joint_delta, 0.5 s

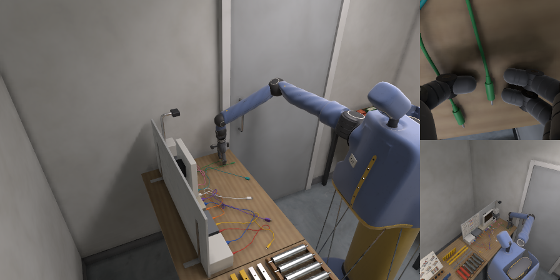R joints 100 71 -129 81 -65 6 -168, 650 -771 4, -5 -3 -100, -1 -100 3, 34, tips 0 -30 159, 15 27 160, -15 27 160. Torso joints 742. Base. Camera 1004 971 1389, -12 -82 -56, -99 17 -3

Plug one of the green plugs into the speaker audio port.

R500500501503500499503499t500500500i500500500m500500500 B500500500
